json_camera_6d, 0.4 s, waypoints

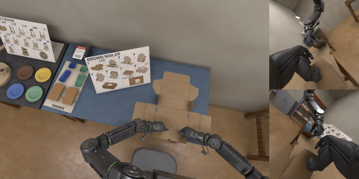R 308 295 1012, -35 20 91, -84 -49 -22, 19, tips 14 17 92, 14 61 91, 5 37 62, -8 34 55, -18 33 50. L 180 271 1022, 36 34 87, -93 13 34, 19, tips 14 -18 92, 14 -61 91, 5 -37 62, -9 -34 56, -18 -33 50. Base. Camera 1098, 1 -36 -93
{"right": {"position": [0.308, 0.295, 1.012], "rotation": [-0.401, 0.851, -0.338, -0.845, -0.486, -0.223], "gripper": 0.019, "thumb": [0.014, 0.017, 0.092], "index": [0.014, 0.061, 0.091], "middle": [0.005, 0.037, 0.062], "ring": [-0.008, 0.034, 0.055], "little": [-0.018, 0.033, 0.050]}, "left": {"position": [0.180, 0.271, 1.022], "rotation": [-0.001, 0.931, -0.365, -0.931, 0.132, 0.340], "gripper": 0.019, "thumb": [0.014, -0.018, 0.092], "index": [0.014, -0.061, 0.091], "middle": [0.005, -0.037, 0.062], "ring": [-0.009, -0.034, 0.056], "little": [-0.018, -0.033, 0.050]}, "base": [0.000, 0.000, 0.000]}

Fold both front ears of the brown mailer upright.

{"right": {"position": [0.281, 0.303, 1.044], "rotation": [-0.402, 0.851, -0.338, -0.845, -0.487, -0.223], "gripper": 0.020, "thumb": [0.014, 0.016, 0.092], "index": [0.014, 0.061, 0.091], "middle": [0.005, 0.037, 0.062], "ring": [-0.008, 0.034, 0.055], "little": [-0.017, 0.033, 0.050]}, "left": {"position": [0.207, 0.288, 1.050], "rotation": [0.000, 0.932, -0.362, -0.931, 0.132, 0.340], "gripper": 0.020, "thumb": [0.013, -0.016, 0.091], "index": [0.014, -0.061, 0.091], "middle": [0.005, -0.037, 0.063], "ring": [-0.009, -0.034, 0.056], "little": [-0.017, -0.033, 0.050]}, "base": [0.000, 0.000, 0.000]}
